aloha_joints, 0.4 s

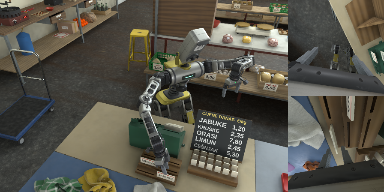R joints 93 51 -113 45 -59 62 121, 590 -461 98, 29 19 -94, -70 71 -7, 32. L joints 114 51 -86 115 114 -103 68, 358 188 297, 0 0 -100, 0 -100 0, 110. Torso joints 376. Base. Camera 1273 -933 1235, -73 35 -59, 44 90 0
[1.985, 0.883, -1.505, 2.015, 1.982, -1.797, 1.190, 1.00, 1.623, 0.883, -1.970, 0.777, -1.027, 1.089, 2.118, 0.29, 0.376, 0.000, 0.000, 0.000]

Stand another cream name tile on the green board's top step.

[1.985, 0.883, -1.505, 2.015, 1.982, -1.797, 1.190, 1.00, 1.615, 0.886, -1.973, 0.789, -1.034, 1.055, 2.149, 0.29, 0.376, 0.000, 0.000, 0.000]
